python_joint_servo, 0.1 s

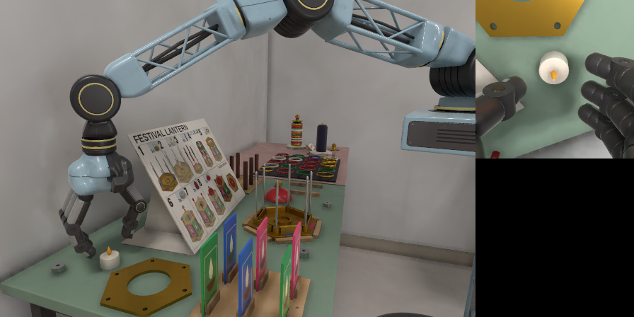R joints -46 70 13 52 -19 59 -11, 639 697 70, 7 -3 -100, 32 95 0, 56, tips 0 -41 176, 30 38 178, 0 38 178, -30 39 178. Torso joints 569. Camera 88 1027 357, 55 -81 -21, -82 -57 0
arm.servo_j([-0.806, 1.215, 0.222, 0.905, -0.326, 1.028, -0.191])
arm.gripper.move(0.056)
arm.move_thumb(0.000, -0.041, 0.176)
arm.move_index(0.030, 0.038, 0.178)
arm.move_middle(0.000, 0.038, 0.178)
arm.move_ring(-0.030, 0.039, 0.178)
torso.move(0.569)

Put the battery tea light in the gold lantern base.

arm.servo_j([-0.806, 1.219, 0.221, 0.907, -0.326, 1.022, -0.189])
arm.gripper.move(0.051)
arm.move_thumb(0.000, -0.038, 0.176)
arm.move_index(0.030, 0.034, 0.178)
arm.move_middle(0.000, 0.034, 0.178)
arm.move_ring(-0.030, 0.035, 0.178)
